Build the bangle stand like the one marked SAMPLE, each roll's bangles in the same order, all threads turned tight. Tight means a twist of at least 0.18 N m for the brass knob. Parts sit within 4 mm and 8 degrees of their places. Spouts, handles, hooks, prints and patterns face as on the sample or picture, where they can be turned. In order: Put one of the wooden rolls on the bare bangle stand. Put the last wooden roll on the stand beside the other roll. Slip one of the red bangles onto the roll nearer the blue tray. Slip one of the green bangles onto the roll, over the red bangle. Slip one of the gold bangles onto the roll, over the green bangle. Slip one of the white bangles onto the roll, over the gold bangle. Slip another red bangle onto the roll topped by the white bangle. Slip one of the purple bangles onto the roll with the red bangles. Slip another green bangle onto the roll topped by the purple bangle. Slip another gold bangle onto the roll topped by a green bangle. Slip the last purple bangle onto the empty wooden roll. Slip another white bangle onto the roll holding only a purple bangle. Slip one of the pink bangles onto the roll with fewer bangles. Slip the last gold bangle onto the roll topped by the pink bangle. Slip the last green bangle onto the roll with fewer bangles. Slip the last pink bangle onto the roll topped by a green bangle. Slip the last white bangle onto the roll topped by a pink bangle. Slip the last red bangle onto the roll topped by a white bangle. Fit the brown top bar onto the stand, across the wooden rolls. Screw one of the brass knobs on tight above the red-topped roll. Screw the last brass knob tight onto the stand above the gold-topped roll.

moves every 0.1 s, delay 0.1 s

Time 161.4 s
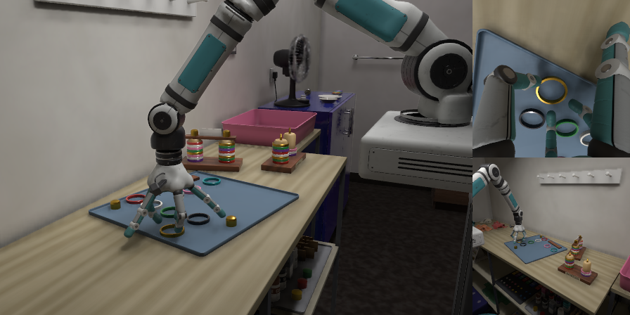C515 R460603483501600499456501590062t500461641i611464631m523532641r477531641l388464629e526464477

R501508500
R501505500
hold
hold
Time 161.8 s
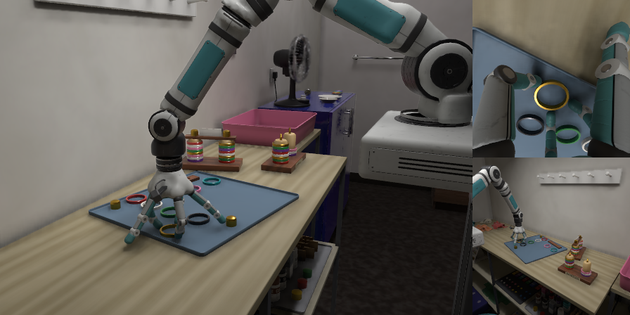C515 R460606483501600499456501590062t500461641i611464631m523531640r477531640l388464629e525466477

R501504500t500504496i502499498m498497496r503497496
R502505500t500507492m496494492r505495492
R502506500t500510493m497495494r504495494
R501504501t500507498m500500501r503496496
